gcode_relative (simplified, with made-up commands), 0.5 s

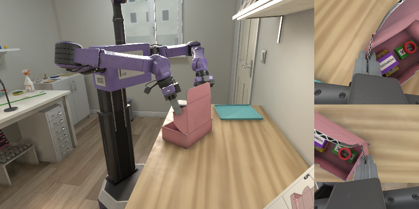R 558 -118 1002, 30 20 -93, 65 -76 4, 2. L 561 134 990, 51 -41 -76, -66 -75 -4, 6. Base. Camera 1029 -730 1305, -66 68 -33, 73 68 -5

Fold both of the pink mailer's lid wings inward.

T1 G91 G1 X-11.1 Y11.6 Z-2.6 A1.8 B-2.3 C-20.4 S0.3
T2 G91 G1 X-10.0 Y-10.9 Z-1.4 A-2.1 B-1.8 C20.7 S0.1
